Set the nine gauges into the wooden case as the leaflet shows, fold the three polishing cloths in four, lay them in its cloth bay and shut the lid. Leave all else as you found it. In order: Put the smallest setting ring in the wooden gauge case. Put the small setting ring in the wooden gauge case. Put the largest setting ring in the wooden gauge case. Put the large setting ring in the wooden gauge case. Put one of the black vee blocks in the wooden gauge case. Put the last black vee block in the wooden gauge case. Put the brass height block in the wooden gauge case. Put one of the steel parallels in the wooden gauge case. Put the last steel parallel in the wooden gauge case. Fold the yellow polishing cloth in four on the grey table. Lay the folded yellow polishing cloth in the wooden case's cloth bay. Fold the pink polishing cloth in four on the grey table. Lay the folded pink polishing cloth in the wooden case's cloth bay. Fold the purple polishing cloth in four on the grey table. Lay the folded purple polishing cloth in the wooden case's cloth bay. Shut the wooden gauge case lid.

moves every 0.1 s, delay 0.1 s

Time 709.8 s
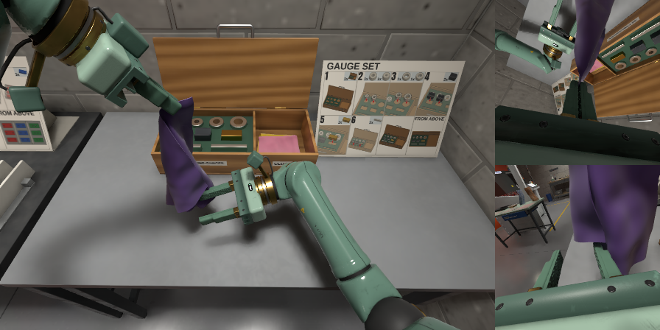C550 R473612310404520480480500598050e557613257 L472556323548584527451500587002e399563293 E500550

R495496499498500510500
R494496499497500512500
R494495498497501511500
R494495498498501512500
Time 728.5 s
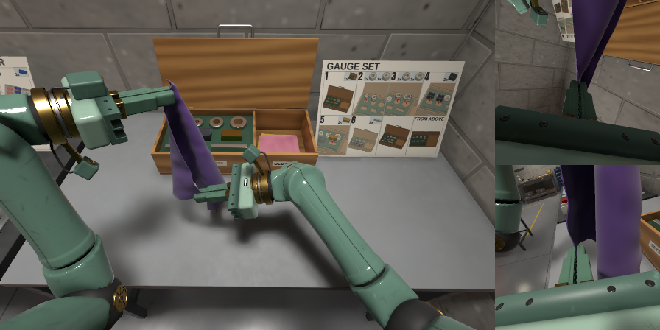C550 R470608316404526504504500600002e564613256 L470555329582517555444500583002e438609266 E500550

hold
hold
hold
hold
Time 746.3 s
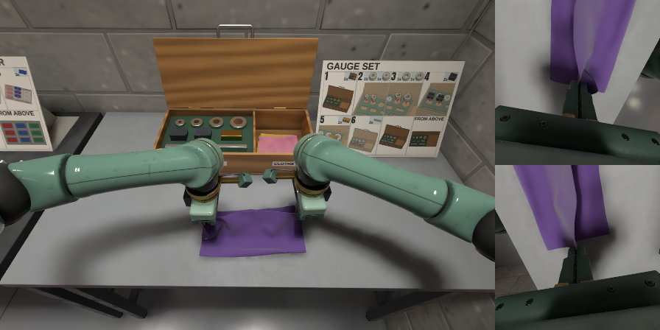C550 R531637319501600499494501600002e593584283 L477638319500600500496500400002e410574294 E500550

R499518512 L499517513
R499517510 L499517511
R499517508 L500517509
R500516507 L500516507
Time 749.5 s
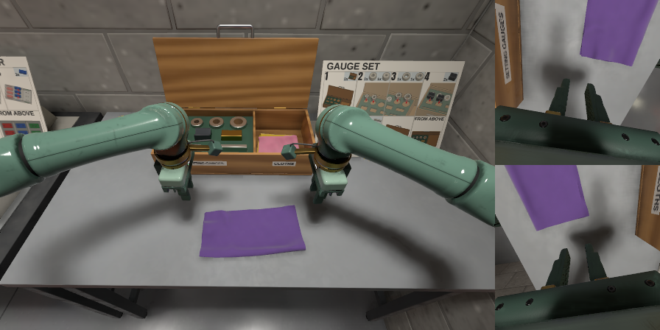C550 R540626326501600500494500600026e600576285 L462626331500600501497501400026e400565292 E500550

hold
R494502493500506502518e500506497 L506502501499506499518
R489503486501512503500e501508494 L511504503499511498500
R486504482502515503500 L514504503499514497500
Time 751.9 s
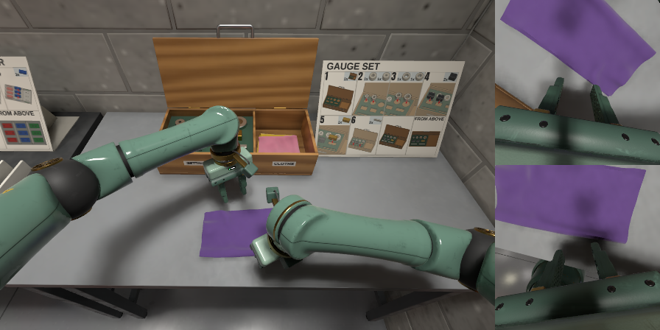C550 R510638296492598518591500542044e586595278 L492638334509598481409500458044e432576298 E500550

R488509508500515500500 L513509491501515500500
R488509508501515500500 L513509491500515500500
R488509507501515500500 L512509491500515500500
R489509507500515500500 L511509492500515500500
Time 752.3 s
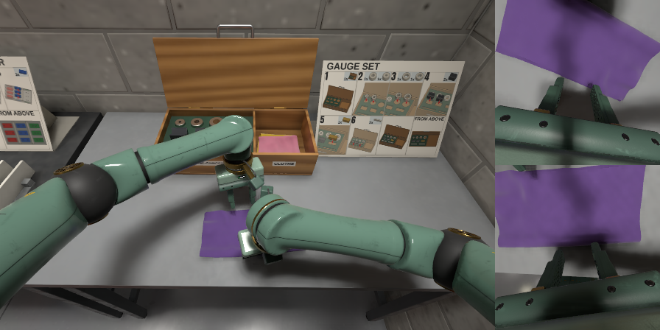C550 R505642300496598520598499521044e578597278 L497642330504598480402500479044e438578297 E500550

R490509507500514500500 L510509493500514500500
R493510505501508500500 L507510495501509500500
R496510503 L505510496
R498510501 L502510498
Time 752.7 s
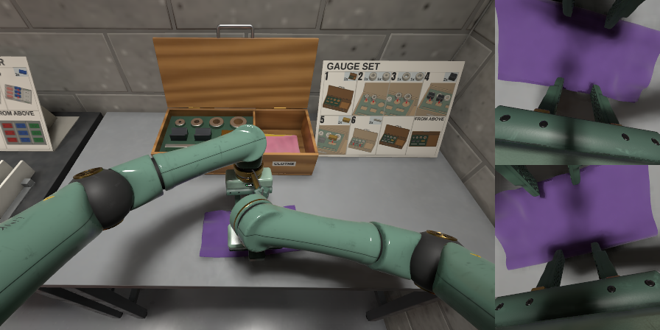C550 R501646303500598521600499505044e573599278 L501647327501598480400500496044e443580296 E500550

R500510500 L501510499
R501511500 L500511499
R501510501 L500510499
R500506501
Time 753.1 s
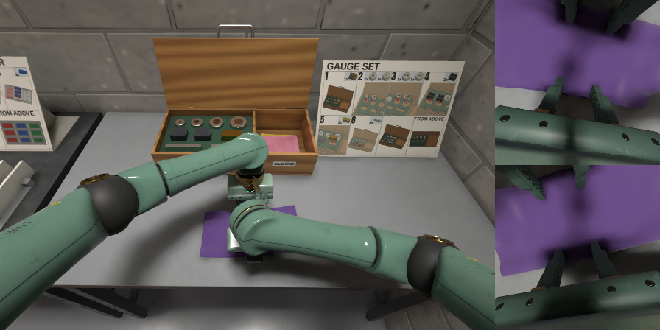C550 R501651303500598521600499506044e573600276 L501651327501598480400500496044e444582295 E500550

L500503500
hold
hold
R501503500500500500493 L499503500499500500492
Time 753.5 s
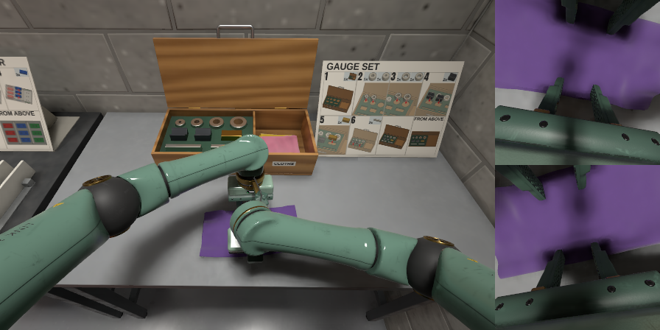C550 R501651303499598521600500506044e573600277 L502651328501598481400500496044e445582295 E500550

hold
hold
hold
R501503500499500499493 L500503500500500500494
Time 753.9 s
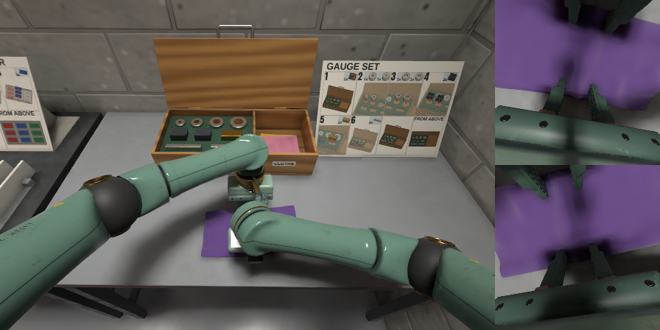C550 R501651303498598521600500506037e573600277 L502651328501598480400500496036e445582295 E500550

hold
R501503500500500499492 L499503499500500500492
hold
R501503500500500500494 L499503499500499500494
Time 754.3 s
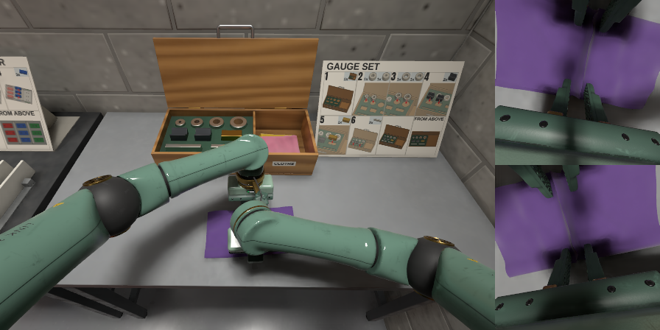C550 R501651303499598521600500506022e573600277 L502651328501598480400500496022e445582295 E500550

hold
R501503500500500499493 L499503500500500500493
hold
R501503500500500500495 L499503500500500501495
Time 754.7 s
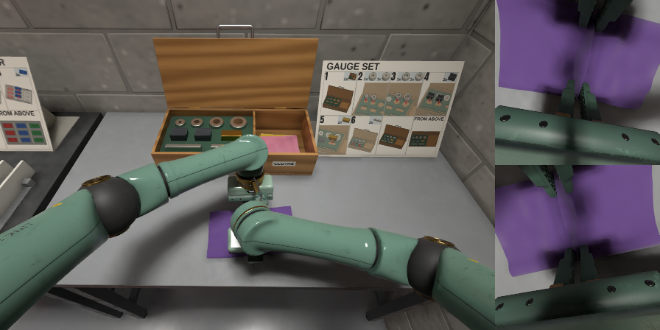C550 R501651303499598521600500506010e573600277 L502651328501598481400501496010e445582295 E500550

R501503500500500500495 L499503500499500501495
hold
L499504500500500500500
hold
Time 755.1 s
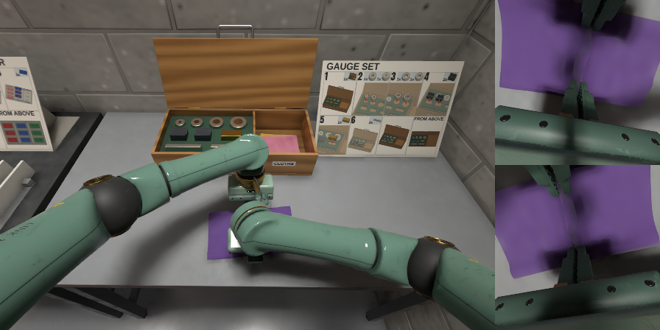C550 R501651303499598521600500506003e573600277 L502651328501598480400500496004e445582295 E500550

L499504500500499500490
hold
hold
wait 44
R500491499 L498492499
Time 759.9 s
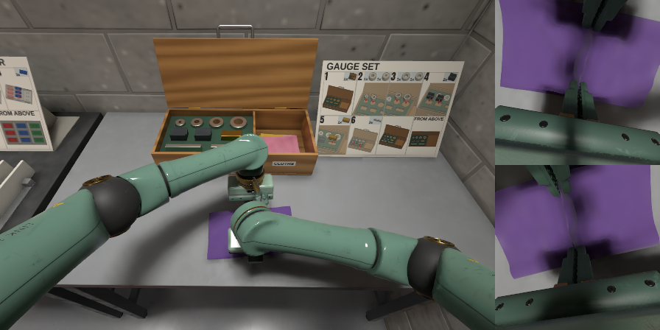C550 R501651303499598521600500506003e573600277 L502651328502598480400501496003e445582295 E500550

R499479499 L498481499500500501500
R499472500 L499473500
R499471499 L500471499
R499470499 L500470500
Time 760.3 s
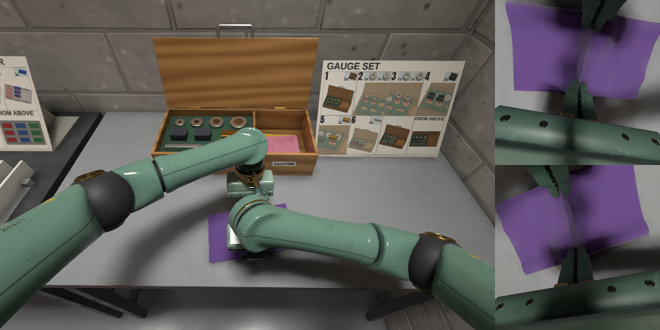C550 R501642303499598521600500506003e573598279 L502643327501598480400500496002e441578297 E500550

R499470500499501500500 L500471500
R499471500 L500471499
R499471500 L500471499
R499471499 L499471499
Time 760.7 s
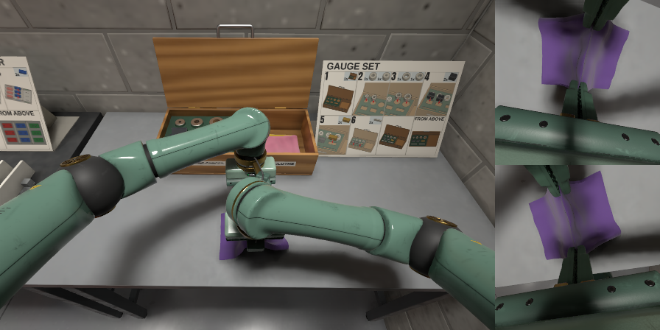C550 R501630303499598521600500505003e572592285 L501631327501598480400500496002e439573300 E500550

R499472499 L499472499
R500474500 L499474499
R501476501500499500500e503473518 L499476499500499500500
R504481501500493500500 L498481499500493500500
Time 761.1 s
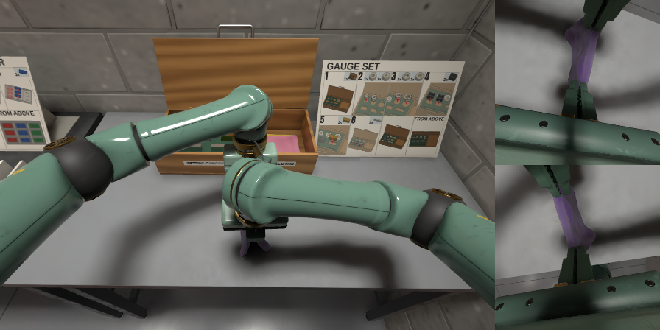C550 R501619303499598521600500505003e573582293 L501619327501598480400500495002e436566303 E500550

R505486500500486500500 L497487498500487500500
R507491500499483500500 L496492497499484500500
R507494501499483500500 L495493498499483500500
R508495502500483500500e510507493 L495495497500482500500
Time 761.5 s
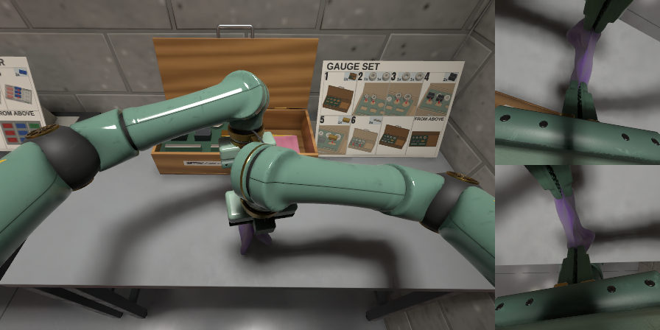C550 R504614303495598520597500525003e577580293 L500614326505598481403500477002e432563304 E500550

R508495501500483500500e509508493 L495496497500482500500
R508496501500482500500 L496496496500482500500
R507497502500482500500 L496496496499483500500
R507497503500483500500 L496496495500483500500
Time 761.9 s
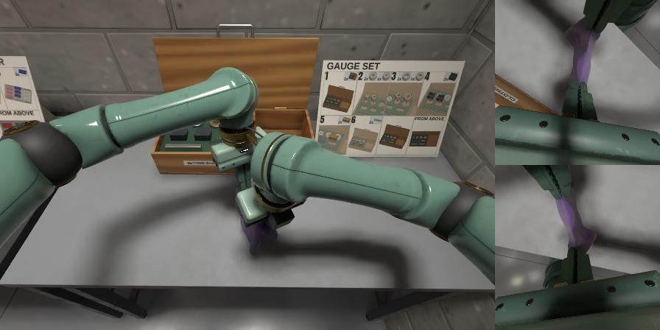C550 R507611304490598518588500548003e581583290 L498612325510598483412501453002e426562303 E500550

R508497502500483500500 L496497495500483500500
R507497503500483500500e507506492 L497497494500482500500
R507497503500483500500e505507492 L497497494499482500500
R507498503500483500500e504506493 L497497494499483500500
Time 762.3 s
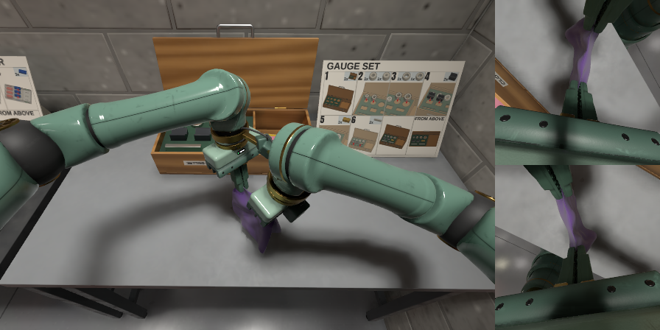C550 R510610305486598515573500569003e584585287 L496611323514598486427501432002e421561303 E500550

R506498503500483500500e504504495 L498498494500484499500
R506497504500483500500e503503496 L498497494500484500500
R505497504500484500500 L498497493500483500500
R505498505500483500500 L499497493500483500500
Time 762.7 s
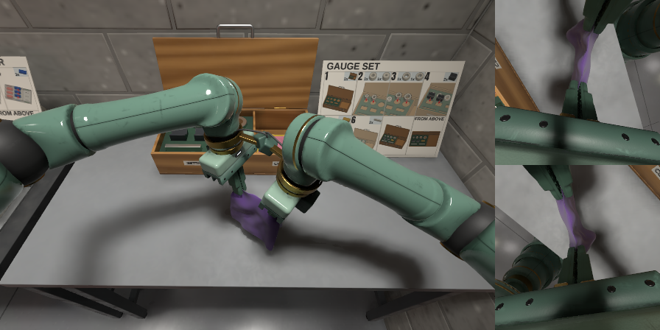C550 R512609307482598511553500585003e586587285 L496610321517598489445501416002e417559302 E500550

R505498505500484500500 L499498493500483500500
R505498505500483500500 L499498493499483500500
R504498505500483500500e499503498 L500499493500483500500
R503499505500483500500 L500499492500483500500
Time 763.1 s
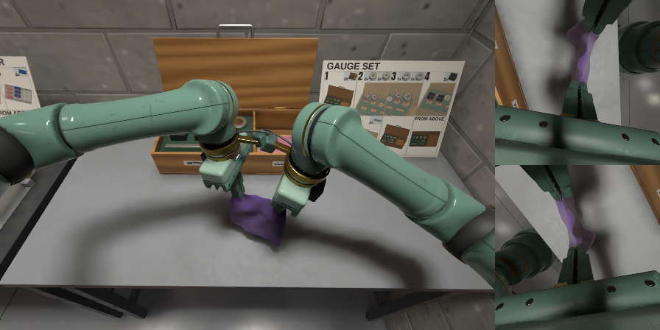C550 R514609309480598506531500595003e586588284 L495609318520598494468501405002e414558301 E500550

R503499505500482500500 L501499492500482500500
R504499505500482500500e504494503 L500498492500483500500
R503498505500484500500 L500498493500484500500
R502499503500490500500 L500499495500489500500
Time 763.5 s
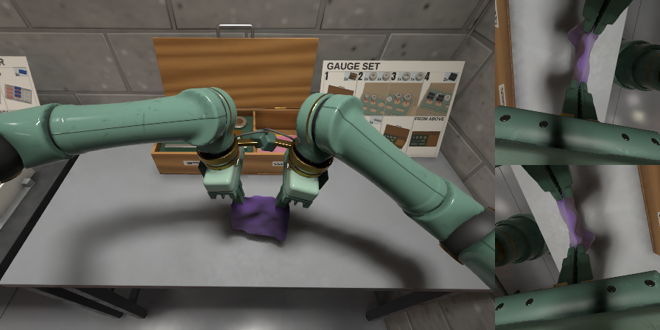C550 R516608312480598501506501600003e587586285 L495609315521598499492501400002e412556301 E500550

hold
hold
hold
hold
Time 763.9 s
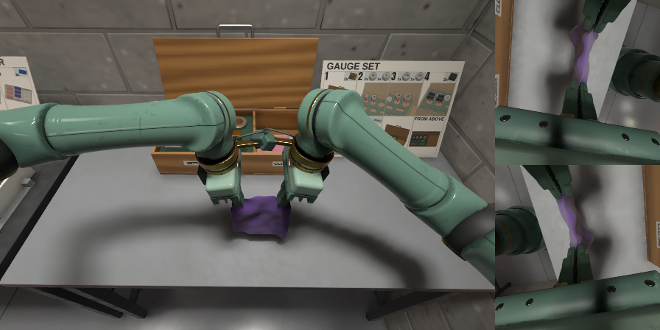C550 R516608312479598499500501600003e587586285 L495609314521598501499501400002e412556301 E500550

hold
hold
hold
hold
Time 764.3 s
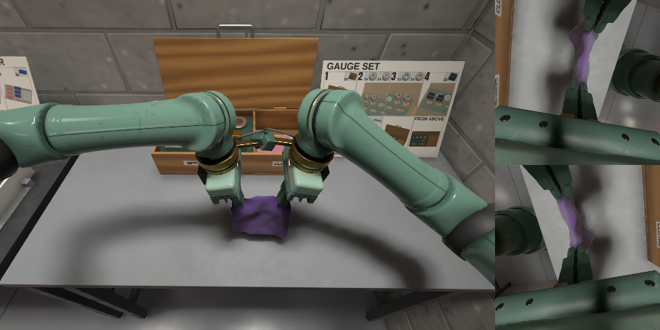C550 R516608312479598500500501600003e587586285 L495609314521598501499501400002e412556301 E500550

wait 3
B501500501
B503498501
B507496500
L501500500 B512494499
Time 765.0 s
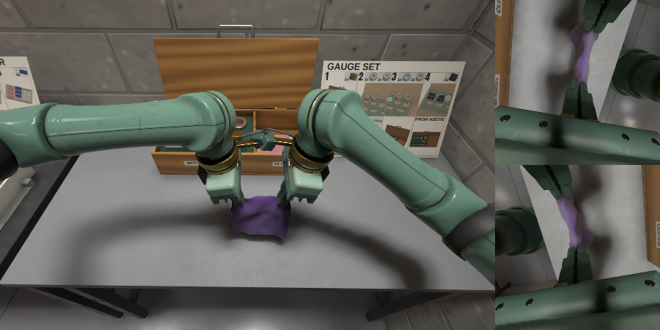C550 R516608312480598500500500600003e587586286 L495609314521598501499501400002e413556302 E500550

R501500501 B516492499
B519490500
B522488500
B524487500
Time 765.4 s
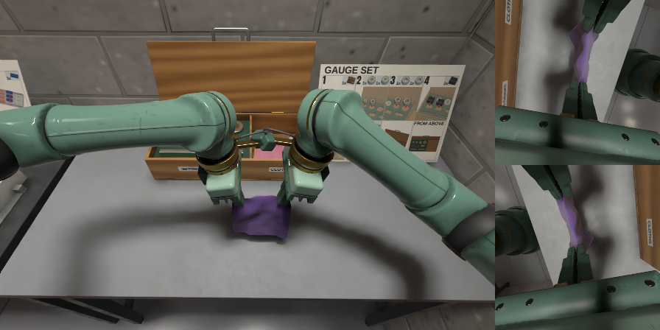C550 R516608312480598500500500600003e587586285 L495609314521598501499501400002e413556301 E500550

B526486499
B527486499
B527486500
B527486500
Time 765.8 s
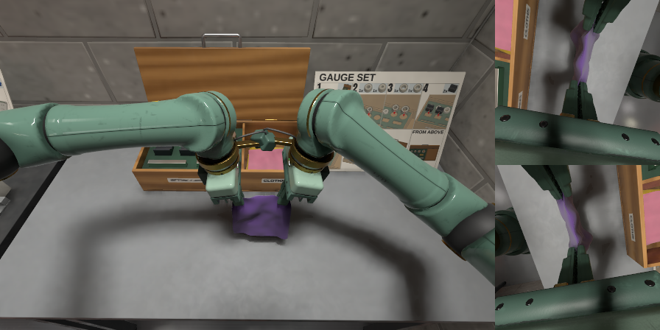C550 R516608312479598500500501600003e587586285 L495609314521598501499501400002e412556301 E500550

B526486499
B525486499
B522488500
B520490500
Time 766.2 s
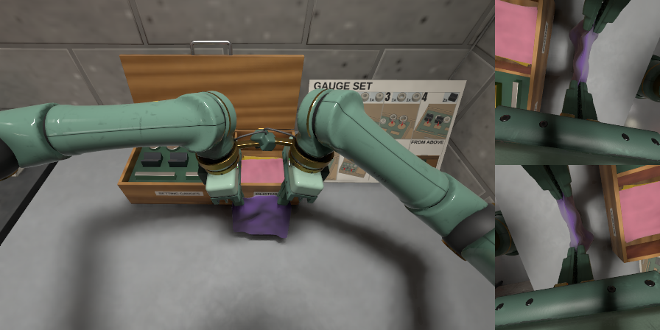C550 R516608312479598499500501600003e587586286 L495609314521598500499501400002e413556302 E500550

B517492500
B513493500
B508495500
B504498499
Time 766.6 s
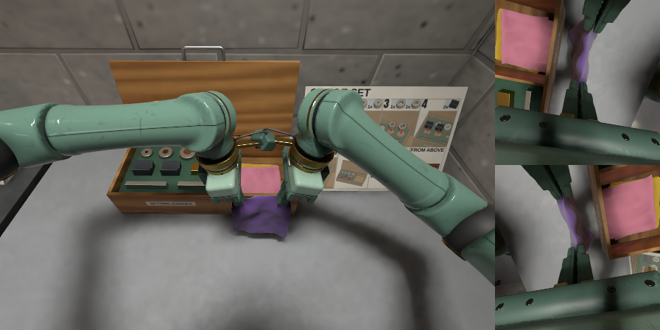C550 R516608312479598499500501600003e587586285 L495609314521598500499501400002e413556301 E500550

hold
hold
hold
hold
